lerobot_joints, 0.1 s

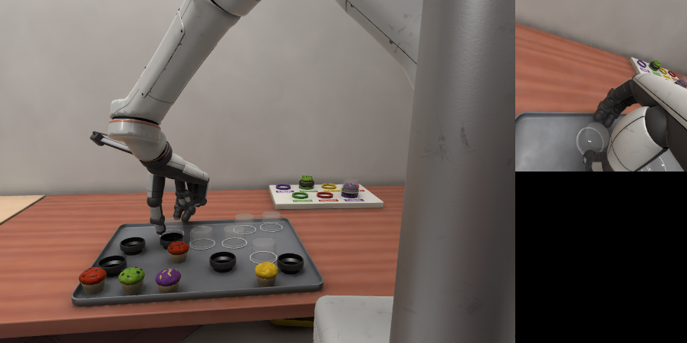R joints -54 40 91 -71 56 104, 570 471 844, 11 9 -99, 91 -41 6, 53, tips 22 29 176, 33 104 178, 9 104 178, -14 57 94, -30 55 84. Torso joints 491. Base. Camera -215 249 1143, 97 2 -22, 3 -100 0
{"j1.pos": -53.8, "j2.pos": 39.7, "j3.pos": 90.7, "j4.pos": -70.8, "j5.pos": 55.9, "j6.pos": 104.0, "grip.pos": 39, "thumb_x.pos": 21.6, "thumb_y.pos": 29.2, "thumb_z.pos": 176.3, "index_x.pos": 33.5, "index_y.pos": 103.7, "index_z.pos": 177.9, "middle_x.pos": 9.2, "middle_y.pos": 104.0, "middle_z.pos": 177.6, "ring_x.pos": -14.4, "ring_y.pos": 57.2, "ring_z.pos": 93.8, "little_x.pos": -30.3, "little_y.pos": 55.1, "little_z.pos": 84.4, "t1.pos": 490.7, "forward.pos": 0.0, "left.pos": 0.0, "turn_left.pos": 0.0}

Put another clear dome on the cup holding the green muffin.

{"j1.pos": -53.8, "j2.pos": 40.0, "j3.pos": 90.9, "j4.pos": -71.2, "j5.pos": 55.4, "j6.pos": 104.8, "grip.pos": 39, "thumb_x.pos": 21.3, "thumb_y.pos": 29.3, "thumb_z.pos": 176.3, "index_x.pos": 33.5, "index_y.pos": 103.8, "index_z.pos": 177.8, "middle_x.pos": 9.1, "middle_y.pos": 104.5, "middle_z.pos": 177.9, "ring_x.pos": -14.6, "ring_y.pos": 58.0, "ring_z.pos": 93.0, "little_x.pos": -29.9, "little_y.pos": 55.1, "little_z.pos": 84.4, "t1.pos": 490.8, "forward.pos": 0.0, "left.pos": 0.1, "turn_left.pos": 0.0}
